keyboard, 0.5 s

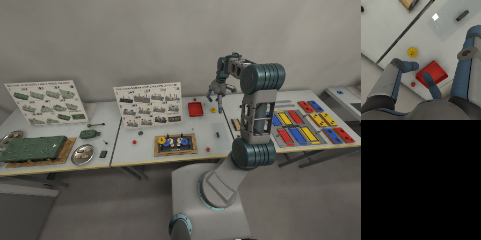R 238 607 605, 0 100 0, -99 0 -12, 21, tips 0 -20 158, 124 0 138, 0 20 157, -124 0 138. Base. Camera 755, 0 82 58, 100 0 0

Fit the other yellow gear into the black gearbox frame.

> d24 f67 w19 x1
